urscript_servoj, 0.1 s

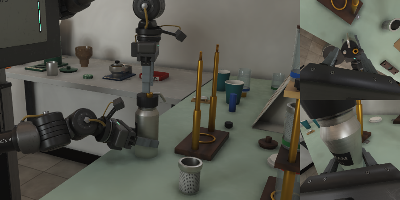R joints 25 14 -36 97 -33 -25 -146, 582 23 45, 56 76 -34, 80 -59 0, 65. L joints 113 -4 -116 71 -71 30 8, 579 19 206, 0 0 -100, 38 -92 0, 68. Torso joints 711. Camera 1044 -827 454, -46 84 -29, 88 48 2
servoj([0.4283, 0.2521, -0.6228, 1.6896, -0.5731, -0.4426, -2.5518]) # right
rq_move(104) # right
servoj([1.9735, -0.0742, -2.0275, 1.2426, -1.2341, 0.5315, 0.1357]) # left
rq_move(97) # left
set_torso([0.711])

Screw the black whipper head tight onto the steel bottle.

servoj([0.4299, 0.2519, -0.6228, 1.6906, -0.5750, -0.4456, -2.5491]) # right
rq_move(127) # right
servoj([1.9737, -0.0762, -2.0272, 1.2389, -1.2377, 0.5328, 0.6388]) # left
